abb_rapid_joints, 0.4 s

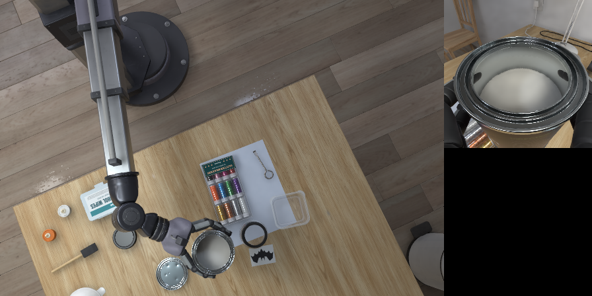R joints 104 153 176 64 -60 13, 13 -949 978, 64 -67 -38, -72 -70 1, 94, tips 18 -52 147, 18 58 148, -18 60 147, -18 -55 147. Torso joints 741. Camera 75 -877 2164, 5 14 -99, 91 -41 -1
MoveAbsJ [103.9,152.6,175.7,64.4,-60.4,12.9], vmax, fine, tool0;
g_MoveTo 94.1;
Set_thumb [18.3,-52.4,147.1];
Set_index [18.4,57.7,148.4];
Set_middle [-18.4,59.5,147.1];
Set_ring [-18.4,-54.6,146.6];
Set_torso [741.3];

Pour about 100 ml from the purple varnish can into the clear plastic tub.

MoveAbsJ [102.5,146.4,169.3,64.0,-58.7,13.9], vmax, fine, tool0;
g_MoveTo 79.2;
Set_thumb [18.4,-26.3,145.8];
Set_index [18.4,17.0,147.2];
Set_middle [-18.4,13.0,143.7];
Set_ring [-18.4,-8.2,139.6];
